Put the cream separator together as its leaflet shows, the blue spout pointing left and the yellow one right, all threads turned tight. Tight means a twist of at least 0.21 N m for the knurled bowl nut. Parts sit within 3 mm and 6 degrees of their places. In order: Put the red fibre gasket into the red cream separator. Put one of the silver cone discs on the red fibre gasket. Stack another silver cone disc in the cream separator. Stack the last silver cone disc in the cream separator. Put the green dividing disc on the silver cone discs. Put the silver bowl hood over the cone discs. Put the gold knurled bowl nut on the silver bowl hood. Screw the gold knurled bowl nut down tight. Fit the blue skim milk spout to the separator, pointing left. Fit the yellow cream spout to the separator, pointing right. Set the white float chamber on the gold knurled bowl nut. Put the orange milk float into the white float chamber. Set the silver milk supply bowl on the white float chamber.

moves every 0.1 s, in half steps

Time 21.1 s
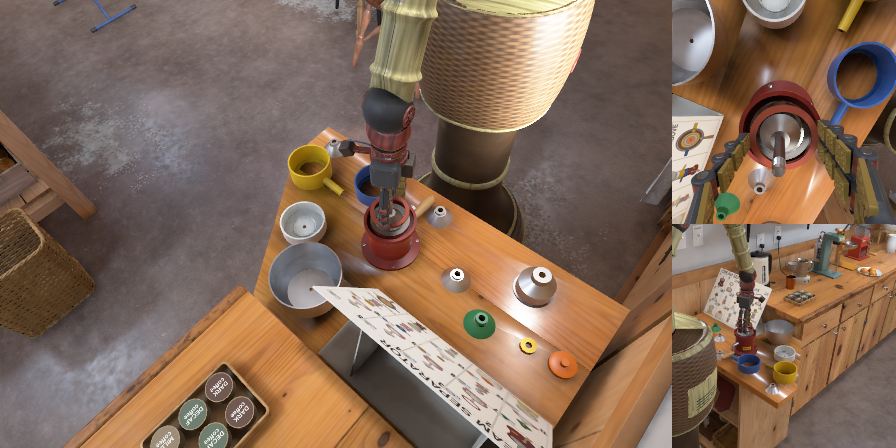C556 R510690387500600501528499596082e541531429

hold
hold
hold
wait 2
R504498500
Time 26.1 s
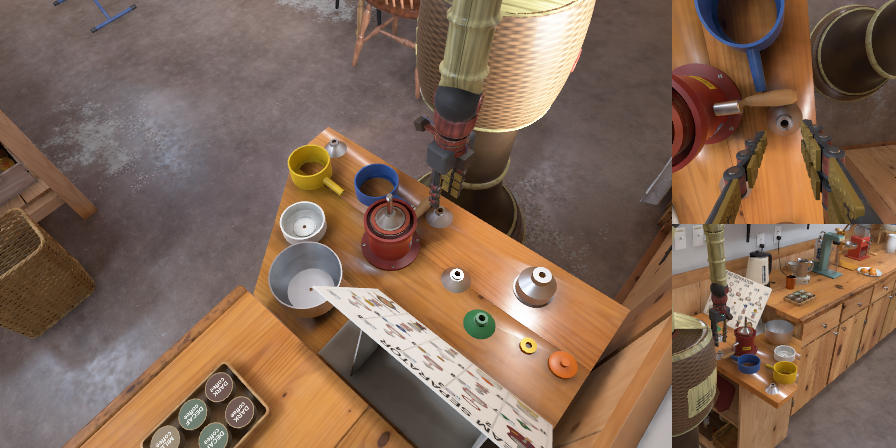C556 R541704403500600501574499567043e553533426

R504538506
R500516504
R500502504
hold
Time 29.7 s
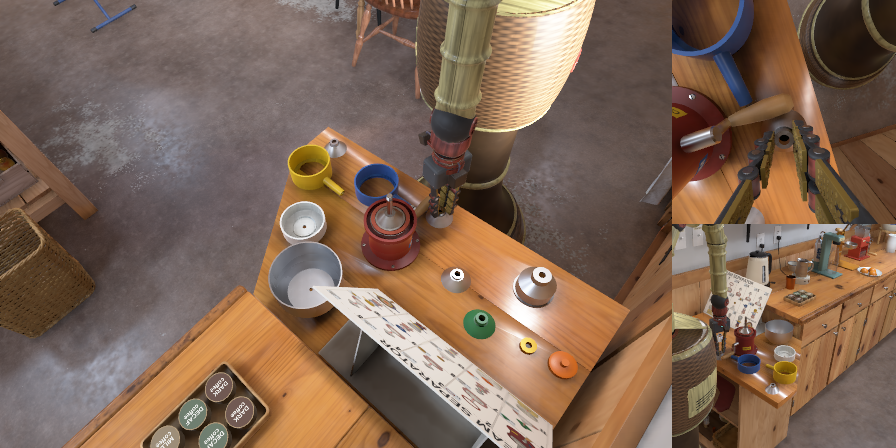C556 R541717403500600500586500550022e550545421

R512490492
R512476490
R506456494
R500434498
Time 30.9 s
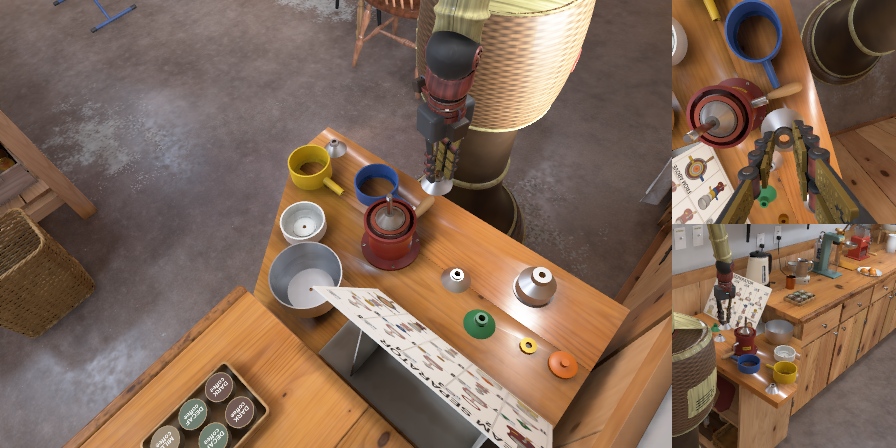C556 R534674397500600499586500550022e557512440

R434426471
R424444467
R415464461
R421492463
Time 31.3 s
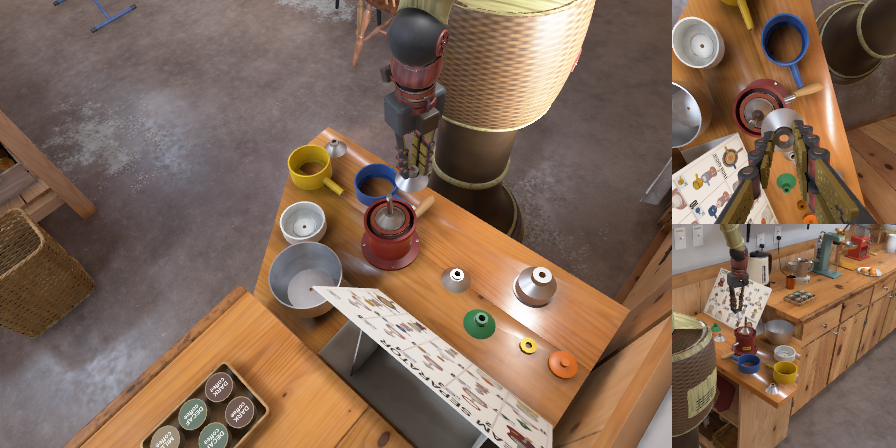C556 R518662390501600500586500550022e553509442

R440522473
R464536486
R486534494
R500520500
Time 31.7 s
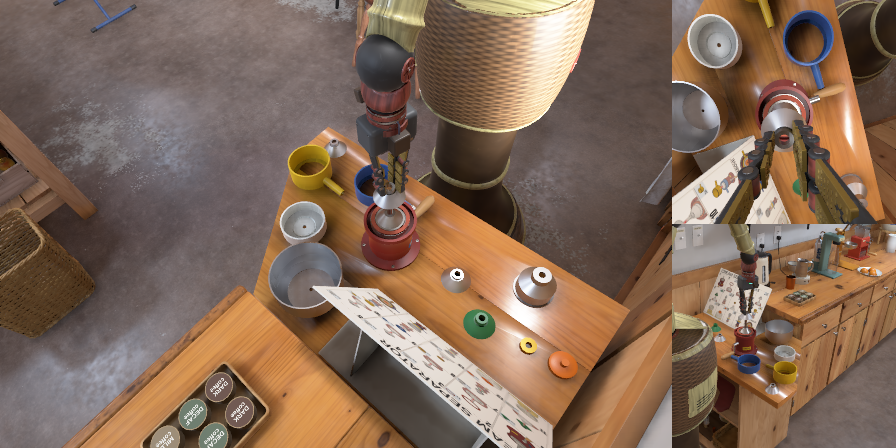C556 R509668385501600500587499550022e547516438

R504508504
hold
hold
hold
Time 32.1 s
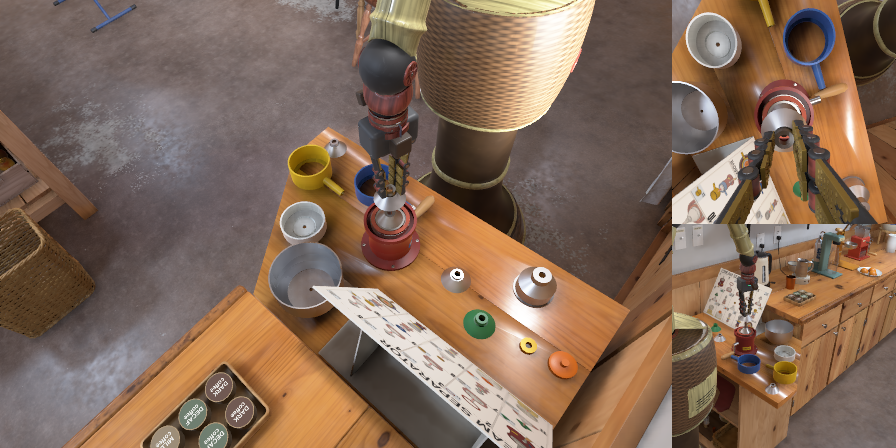C556 R509669386500600500586500550022e546517437

R500500500
R502502500
R502506502
R502506502
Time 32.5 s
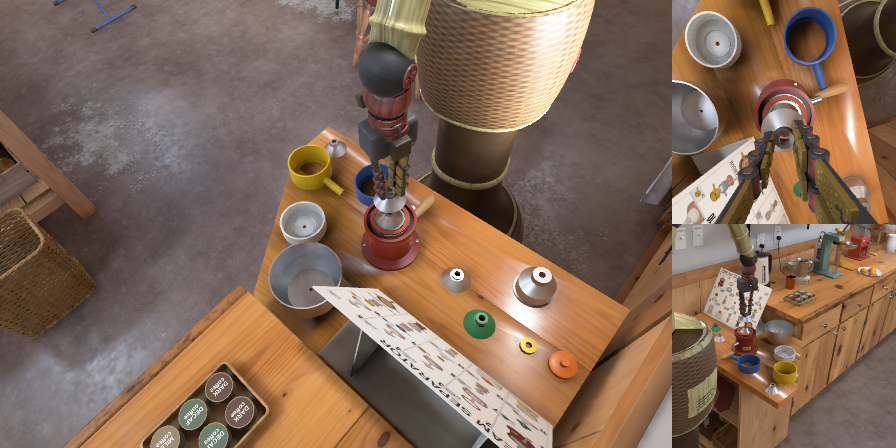C556 R509670385500600500587500550022e546518437

R502506502
R502506502
R502508504
R500508502
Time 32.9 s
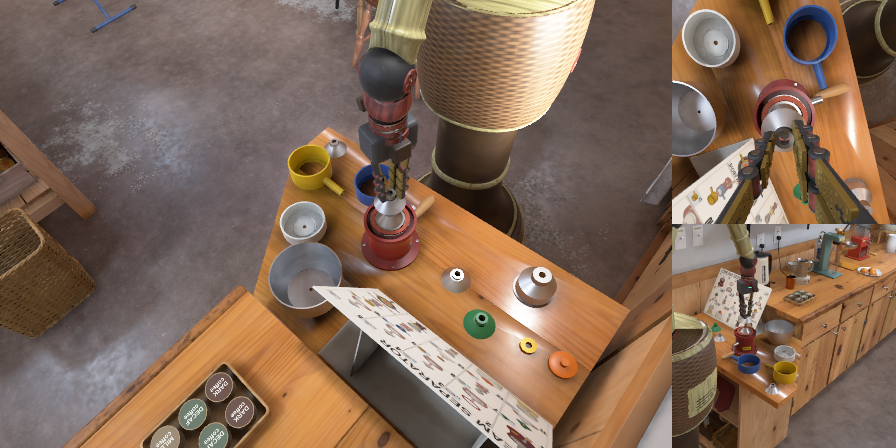C556 R509673385500600500586500550022e546519436

R500504502
hold
hold
hold
hold
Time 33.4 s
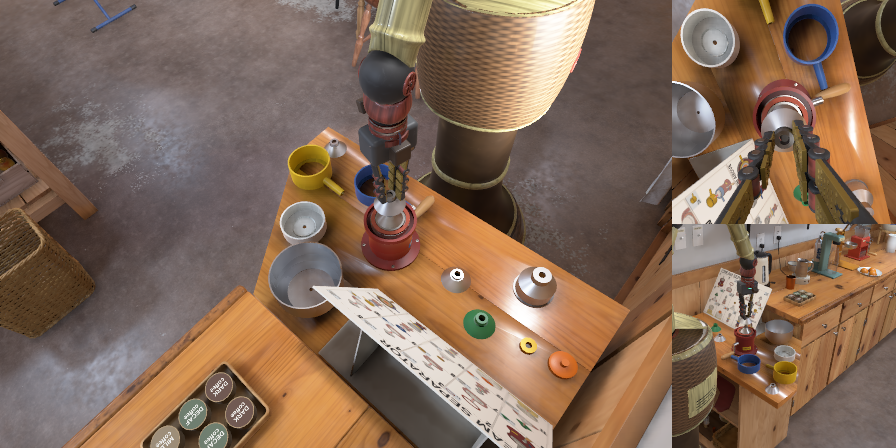C556 R509673385500600500587500550022e545520436

R502496502
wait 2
R502508502
R502520502
R502530502
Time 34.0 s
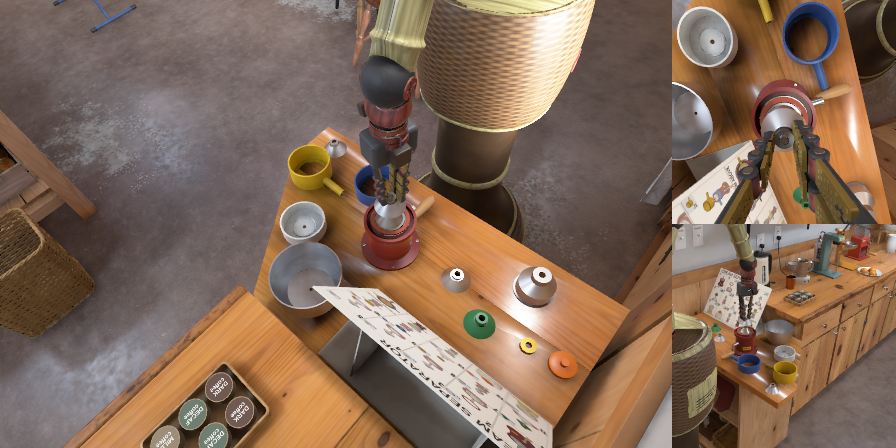C556 R509676385500600500587500550022e545521435

R502534502
R502536502
R502532502
R502528502
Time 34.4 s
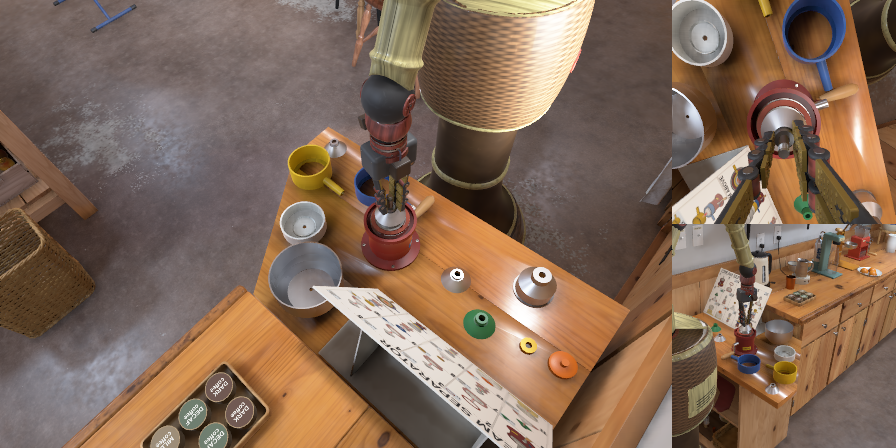C556 R510684386500600500587500550022e543526432

R502522502
R502512502
R502506502
hold
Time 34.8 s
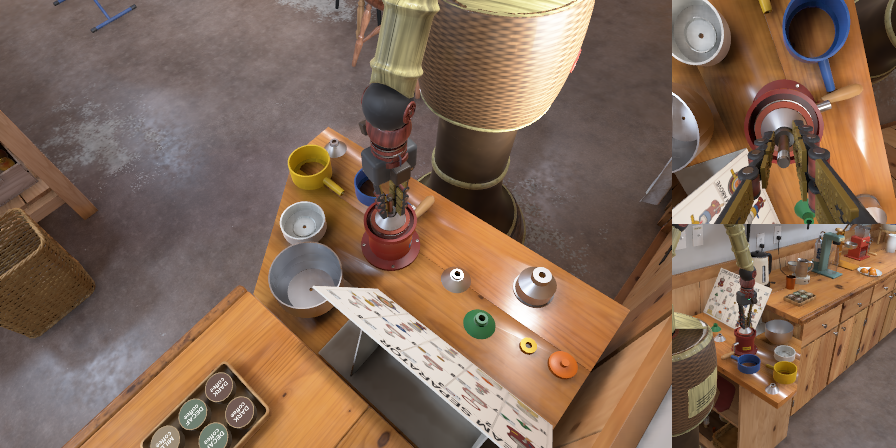C556 R510687386500600500587500550022e542529431

hold
R502498502
hold
R502498502500500500520
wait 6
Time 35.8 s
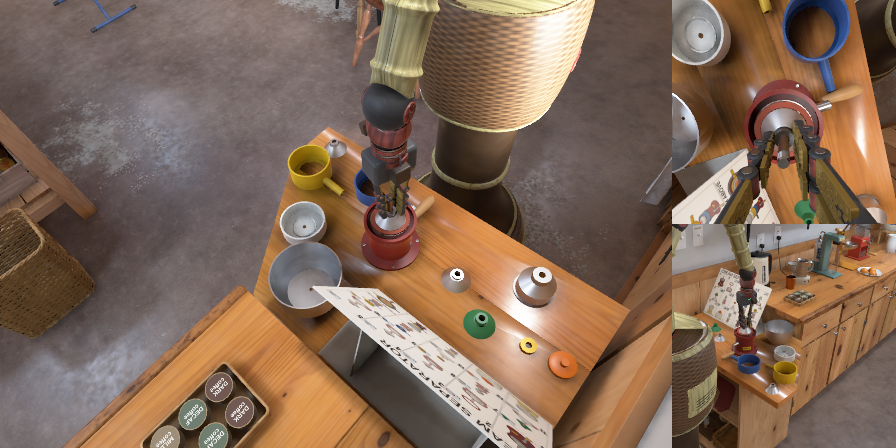C556 R510687386500600500586500550026e542529430

hold
hold
hold
R500492502
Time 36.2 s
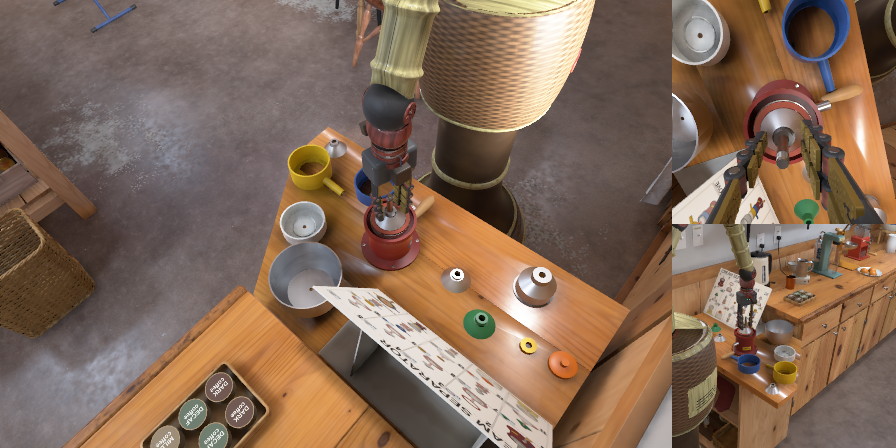C556 R510688386500600500586500550042e542529430

R500470502
R502444500
R510416494
R524406486
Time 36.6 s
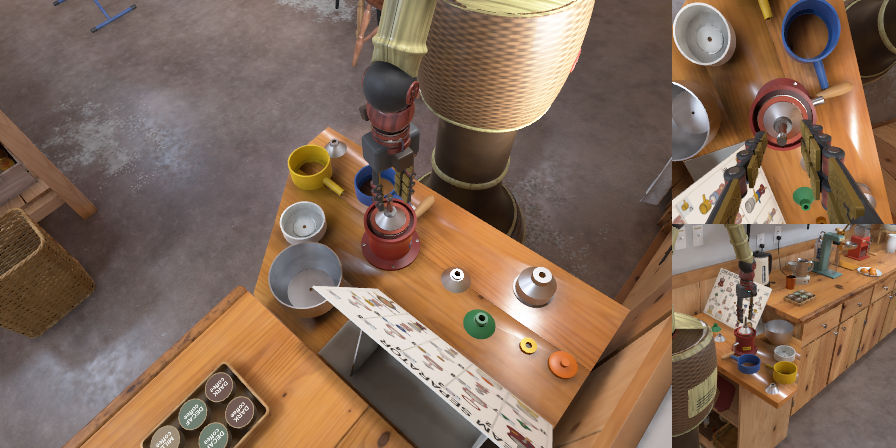C556 R511675385500600499587501550042e545522434

R548436467
R569486451
R577536447
R571564449
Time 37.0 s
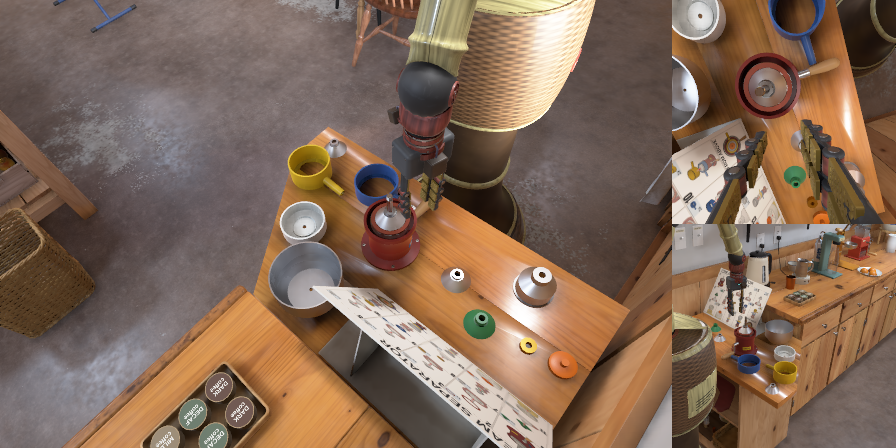C556 R524675375499600500587500550042e553520431

R565582457
R559584461
R556586465
R554586467
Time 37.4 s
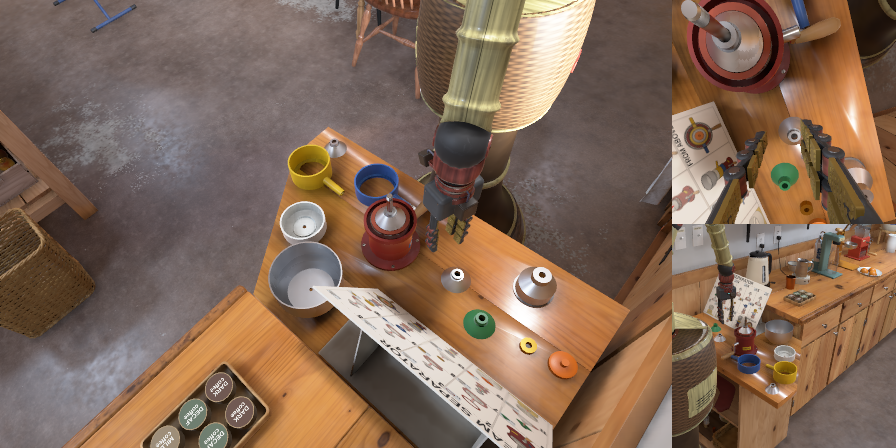C556 R537693366500600501587500550042e558533419

R546582471
R538568475
R526550484
R516532492
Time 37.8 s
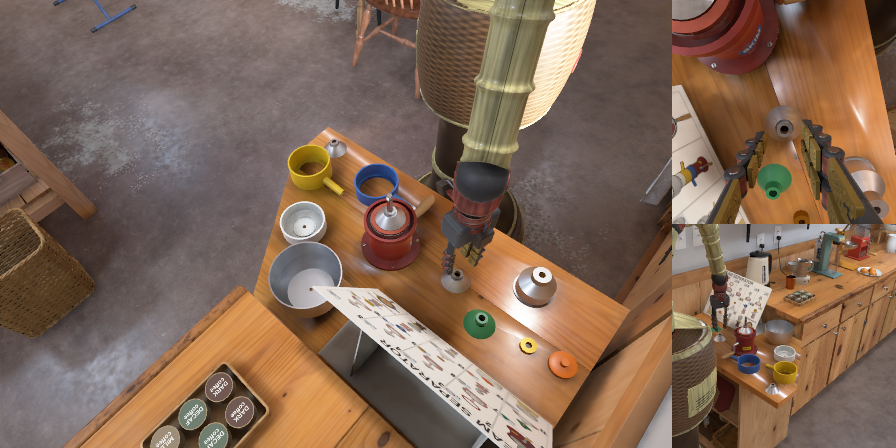C556 R544706361500600501587500550042e561546411

R508514498
hold
hold
hold
hold
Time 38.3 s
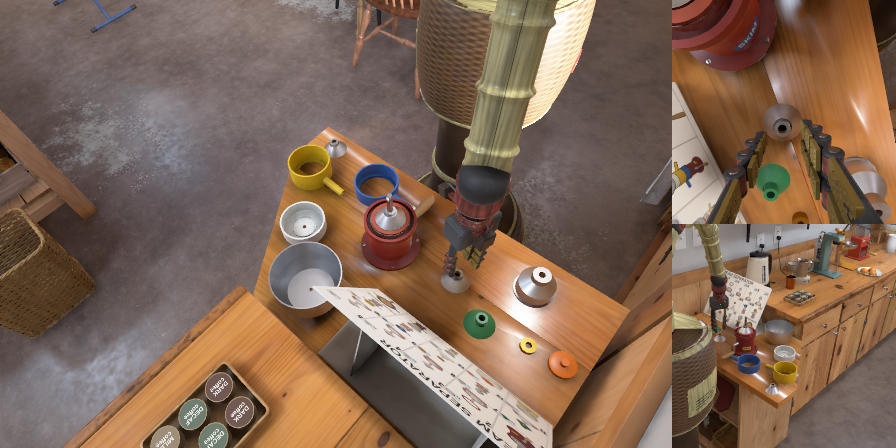C556 R545708361500600500586500550042e562547410

hold
R498498502
hold
hold
R498496502
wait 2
R498522504
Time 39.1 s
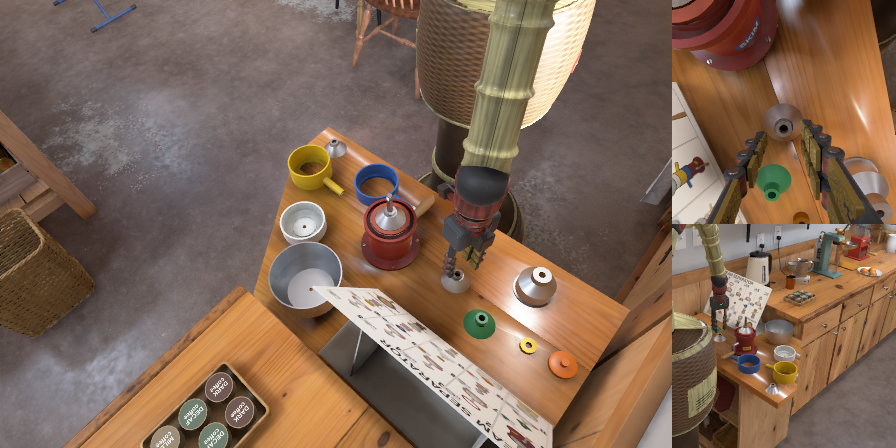C556 R544708360500600500586500550042e561548410

R498544504
R498546504
R498526500
R498510502
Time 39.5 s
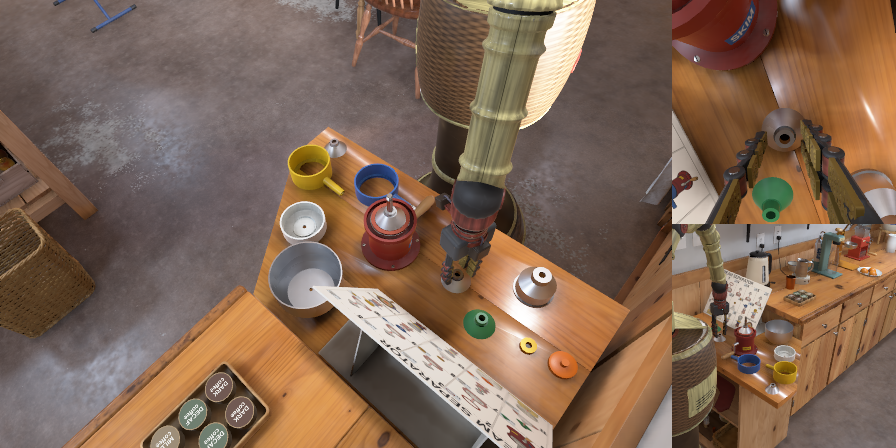C556 R544717360500600500586500550042e560555407

R500500504
hold
hold
R500498502500500500474
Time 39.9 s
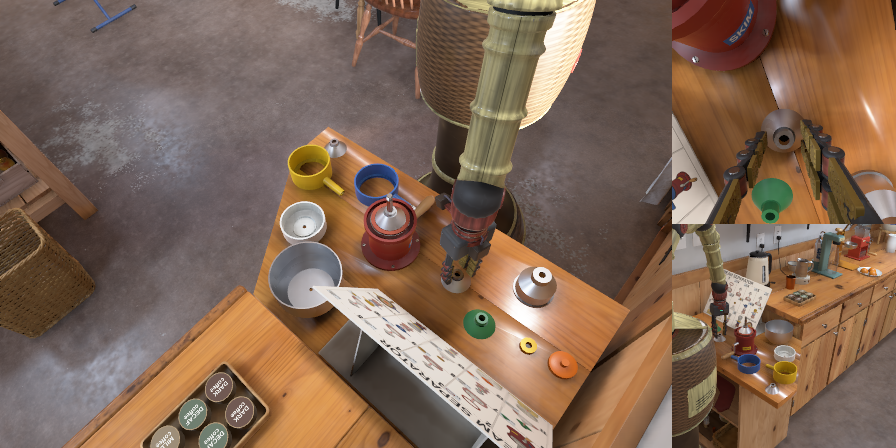C556 R544717361500600500586500550042e560555407

hold
hold
hold
hold
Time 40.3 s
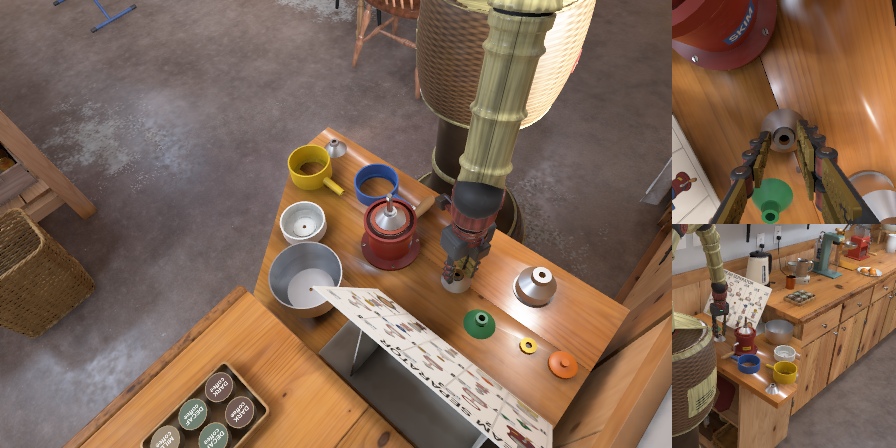C556 R544717361500600500586500550029e560555407

hold
hold
hold
R498494502
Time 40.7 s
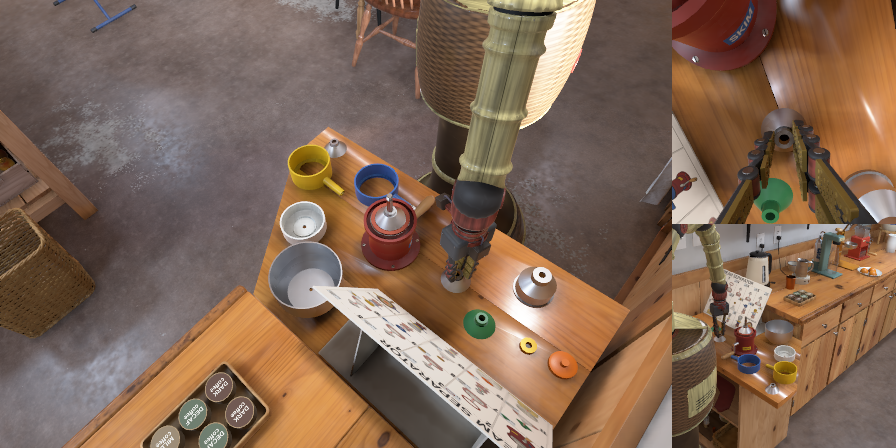C556 R544717361500600500587500550022e560555407

R498474502
R498446504
R496416506
R490398510
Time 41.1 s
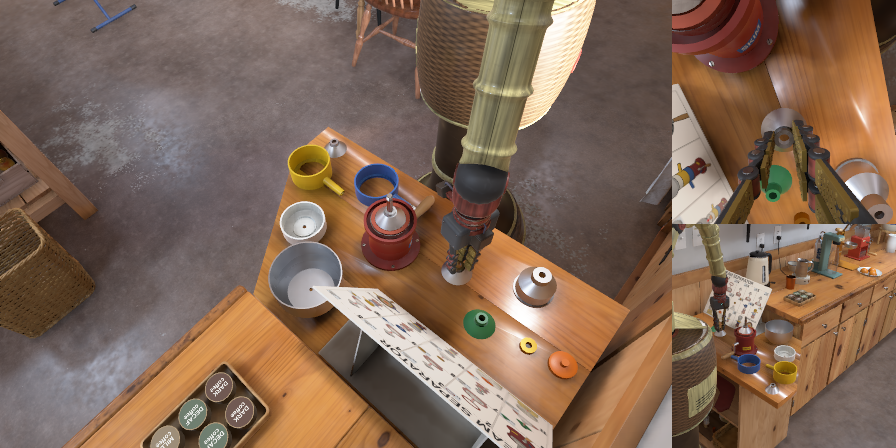C556 R544705361500600499586501550022e561547410

R482390512
R476392518
R466398524
R458402529
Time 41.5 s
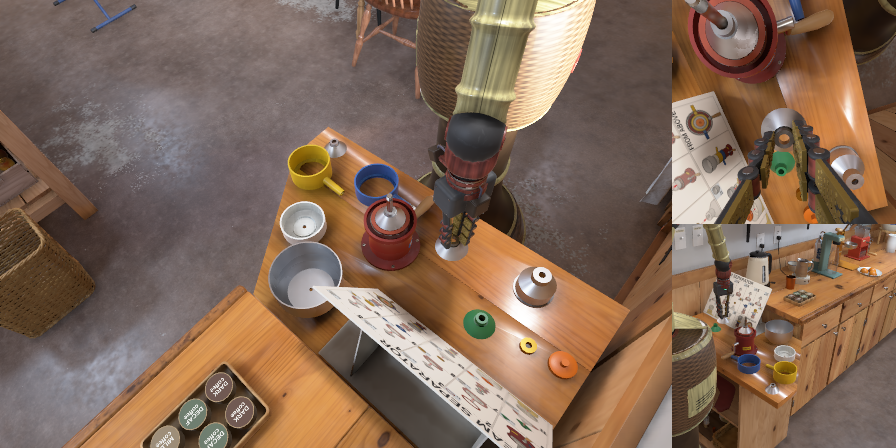C556 R538683365500600499586501550022e561530420

R452408537
R445412543
R437422549
R429432551
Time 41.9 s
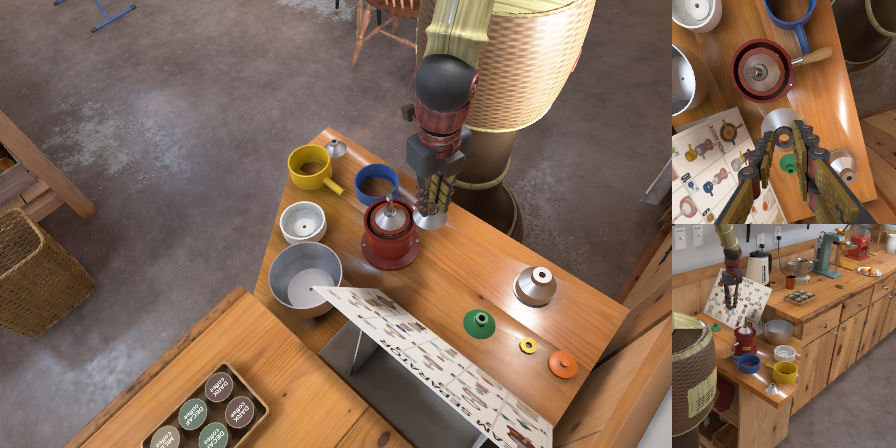C556 R526666374500600499586500550022e557517431

R421452557
R419472559
R433504551
R452530537
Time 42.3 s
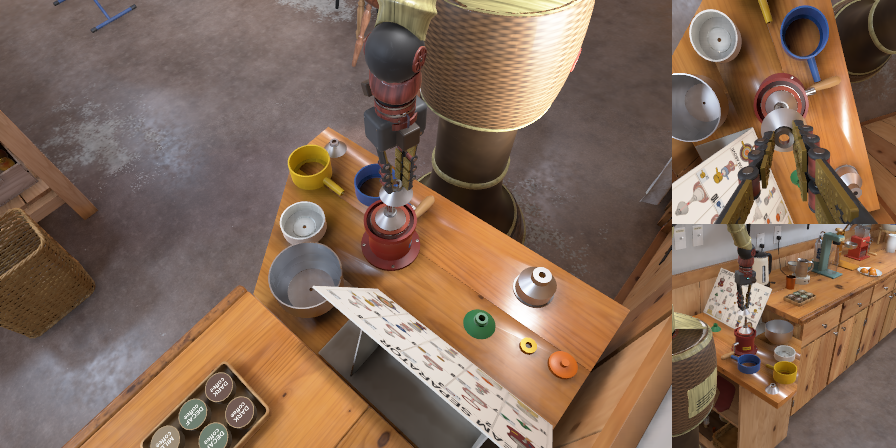C556 R511663384501600500586500550022e550513439

R476540520
R494532508
R502516502
hold
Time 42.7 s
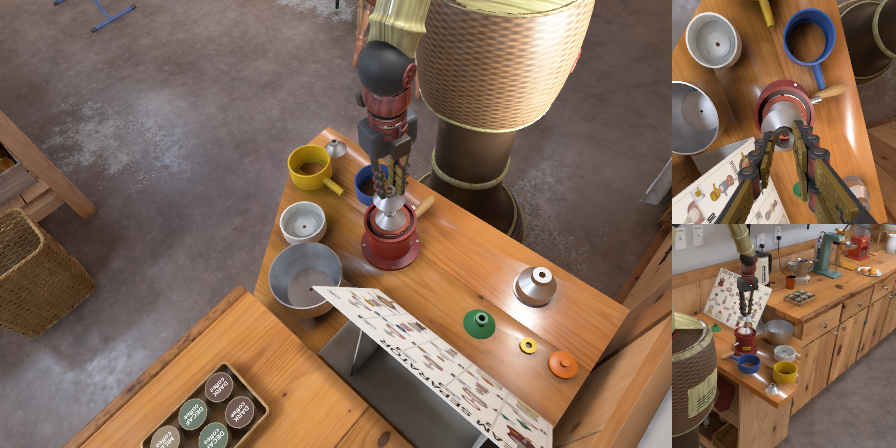C556 R509670385500600500586500550022e547517438

R502496502
hold
hold
hold
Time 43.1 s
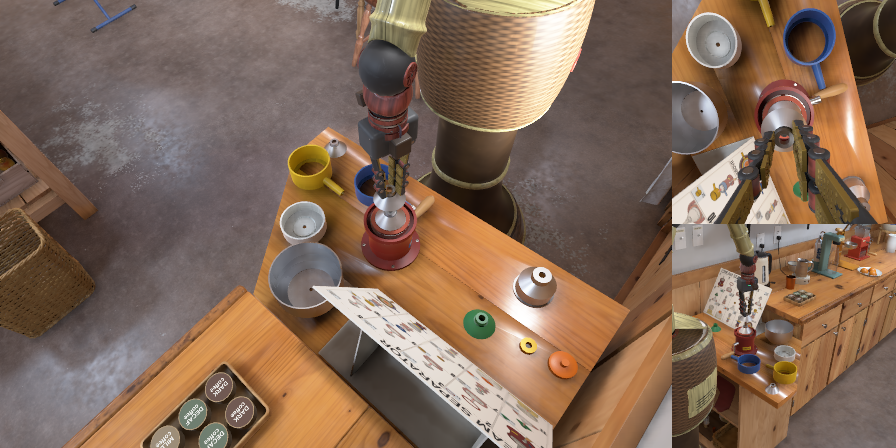C556 R509669386500600500587500550022e547517438

hold
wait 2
R502498502
R502502500
R502506500
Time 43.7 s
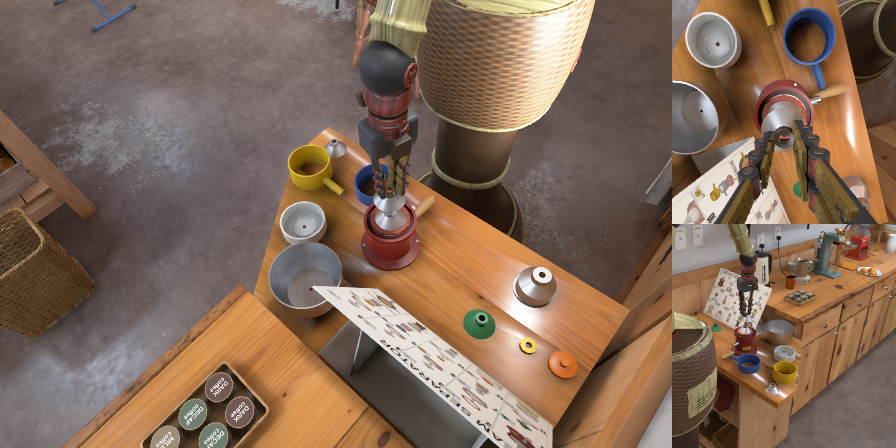C556 R509670385500600500587500550022e547518437

R502508500
R502506502
R502506502
R502506504
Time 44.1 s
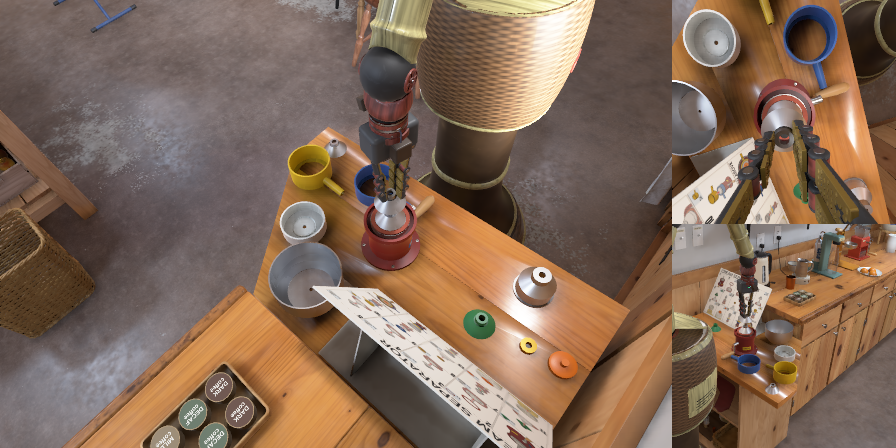C556 R509672385500600500587500550022e546519436

R502506502
R502494502
hold
hold
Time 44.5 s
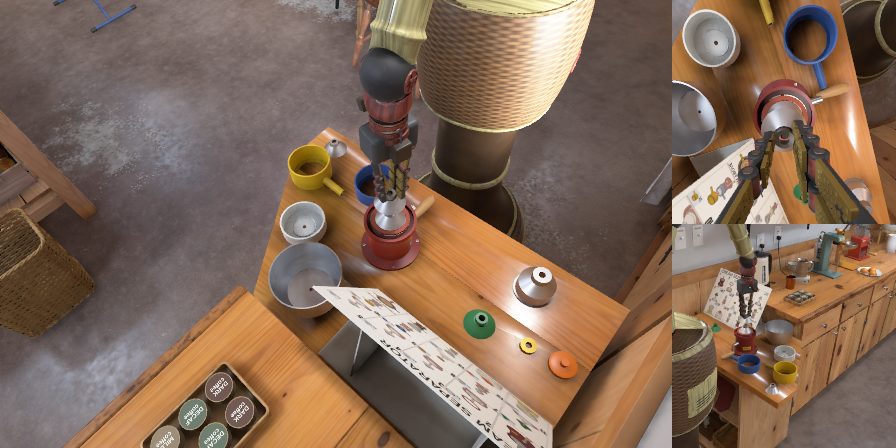C556 R509672385500600500586500550022e546519436

R502498502
hold
hold
R500492502
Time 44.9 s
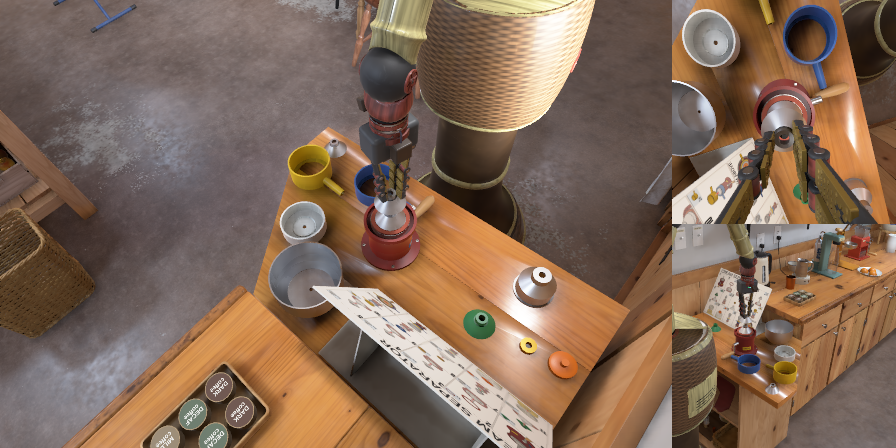C556 R510672385500600500587500550022e546519436

R500488502
R502488502
hold
hold
hold
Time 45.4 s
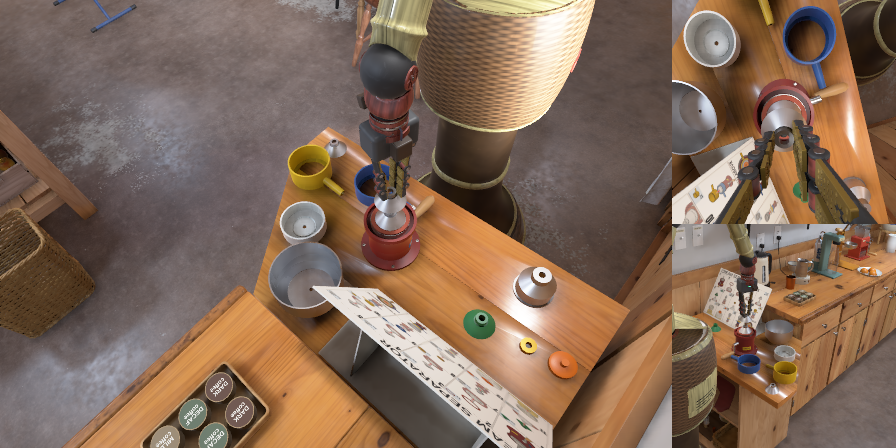C556 R510671385500600500587500550022e547518437

R500498502
R500502502
R500504502
R500506502
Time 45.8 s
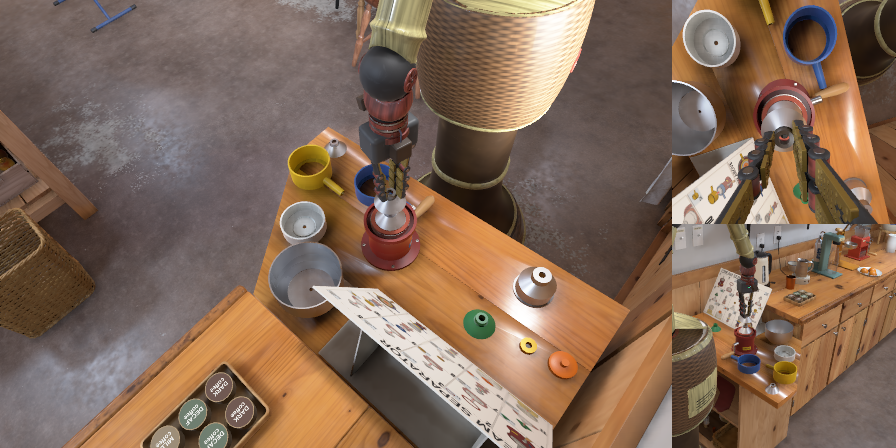C556 R509672385500600500587500550022e546519436

R500506502
R502506502
R502504502
hold
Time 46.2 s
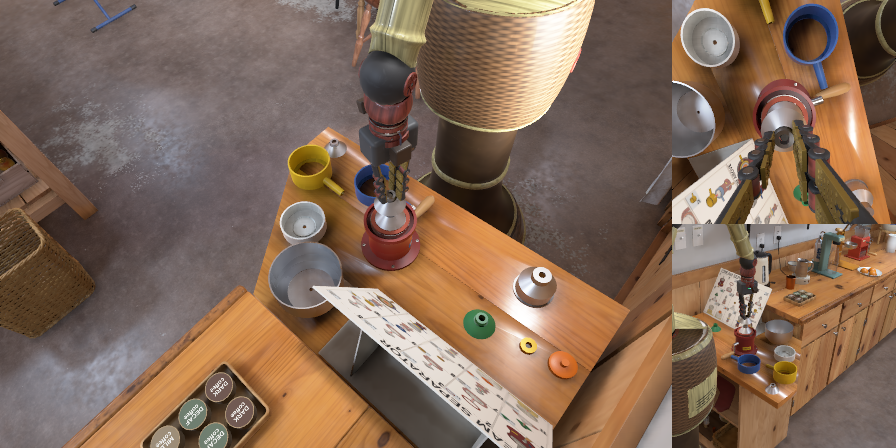C556 R509673385500600500587500550022e546520436

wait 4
R502496504
hold
hold
hold
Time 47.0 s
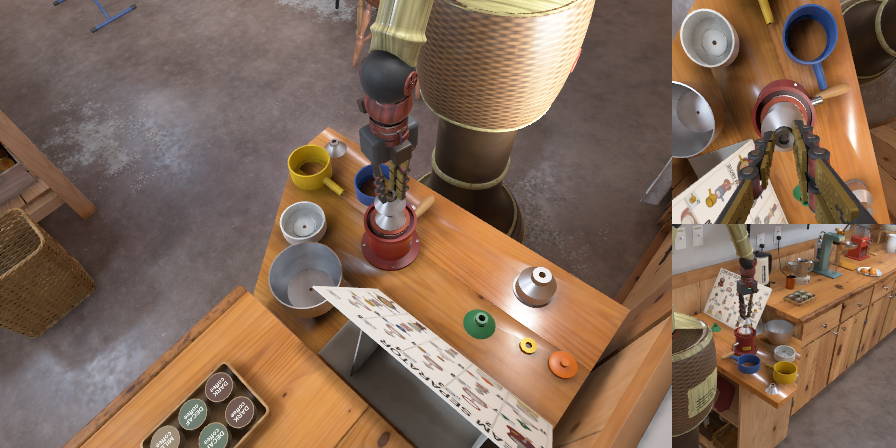C556 R510673386500600500587500550022e546520436

R500510502
R500522502
R502534502
R502536502
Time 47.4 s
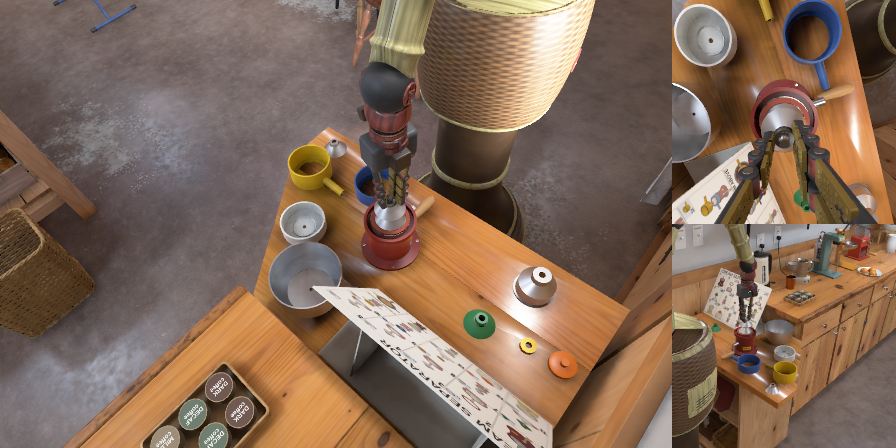C556 R509679385500600500587500550022e544523434

R502534504
R500524502
R502514502
R502508502
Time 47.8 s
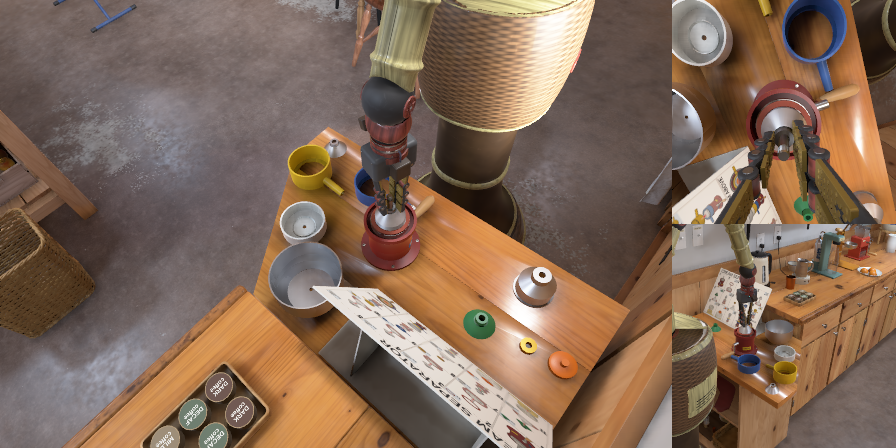C556 R510685386500600500587500550022e543527432

hold
hold
R500498502500500500520
hold
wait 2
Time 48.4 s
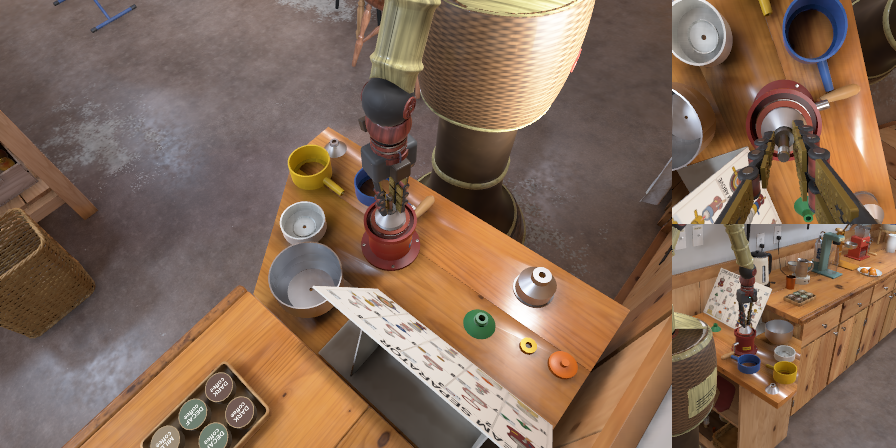C556 R509685386500600500586500550023e543528432

hold
R502498502
hold
hold
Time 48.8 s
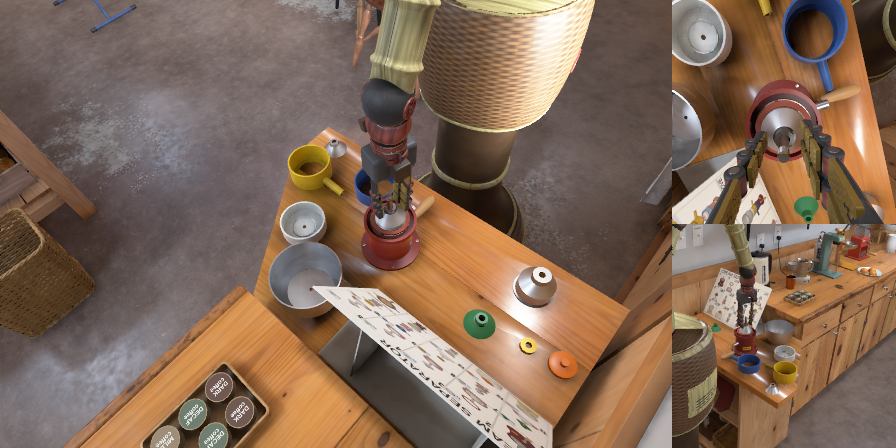C556 R510685386500600500586500550042e543528432

R502492502
R500470502
R498444506
R492420522500502500500
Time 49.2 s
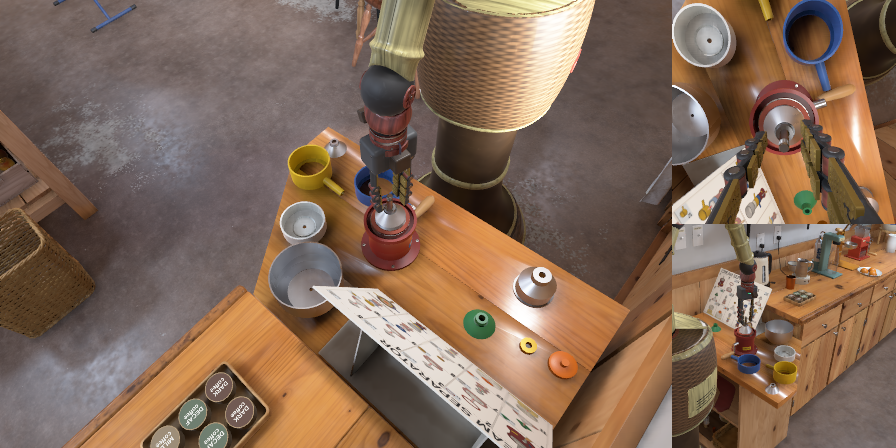C556 R509678386500600500587500550042e544524434

R485414544500506500500
R473432572500508500500
R465464594500510500500
R461498605502510498500
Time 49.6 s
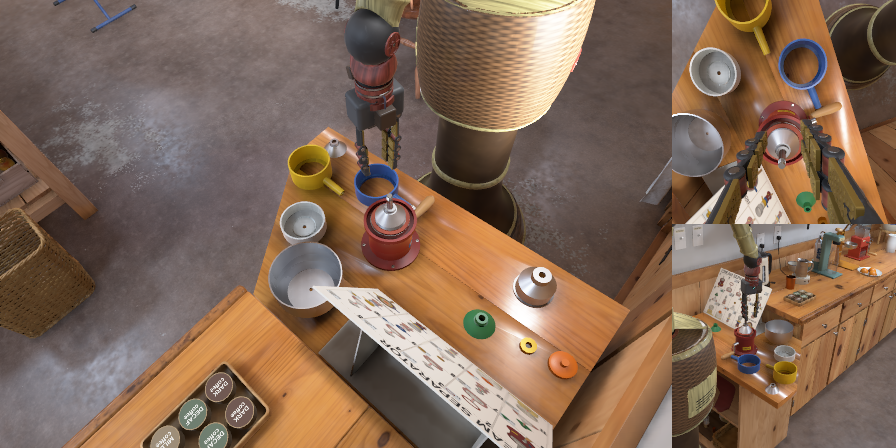C556 R503666402500600499590501545042e545513446

R459518605502512498500
R461532603502512500500
R463540601502510502500
R467544600502510502500
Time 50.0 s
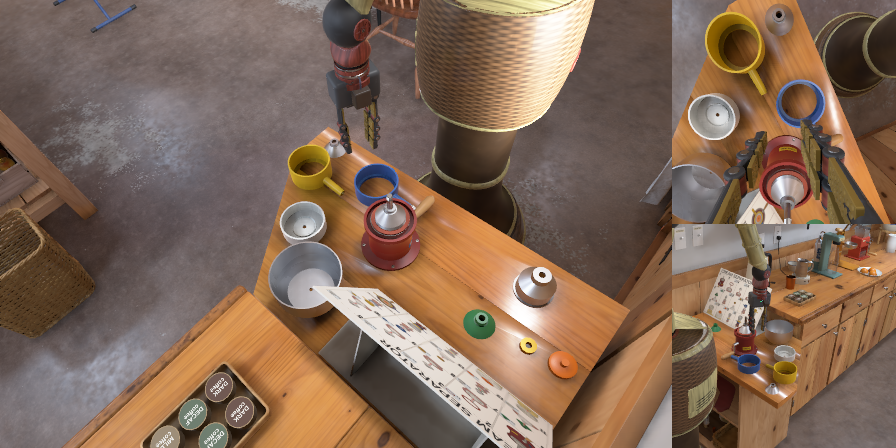C556 R495674423500600499593500538042e537514455

R467548598502510500500
R467554596502510500500
R467558592502510502500
R469560590502510502500
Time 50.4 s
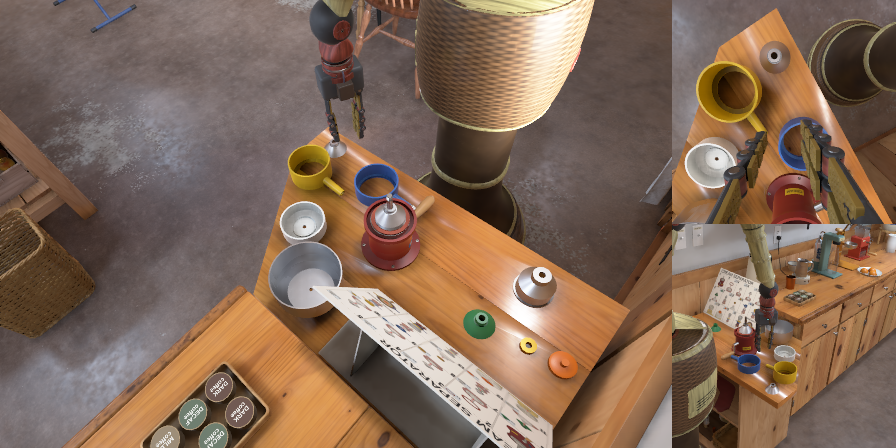C556 R487685443501600500595499531042e526520463

R469560588500510502500
R471566588500510502500
R471568584502510502500
R475562572502508502500
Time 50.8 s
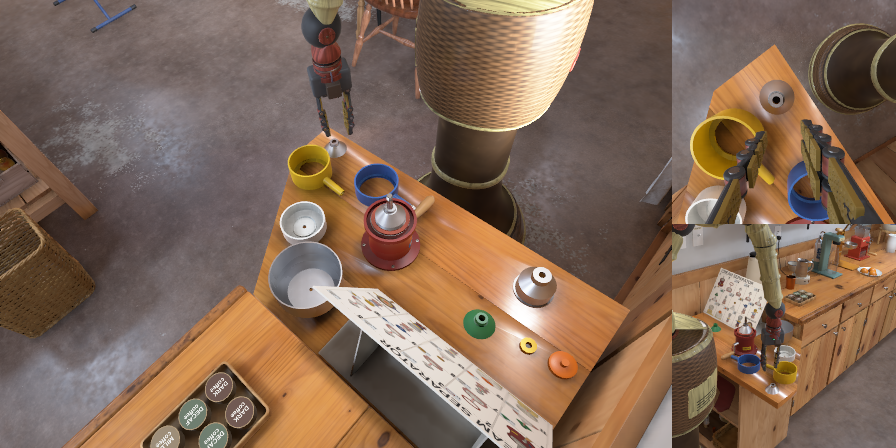C556 R480699460501600499597499524042e514531471

R481554558502506502500
R489542540
R494532524
R498516510
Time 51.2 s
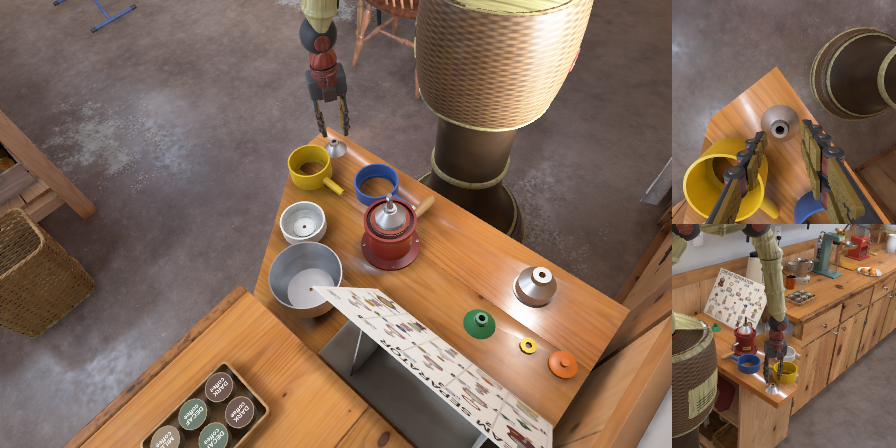C556 R478708468501600500598499522042e508539476

R502504504500502502500
hold
hold
R496520496
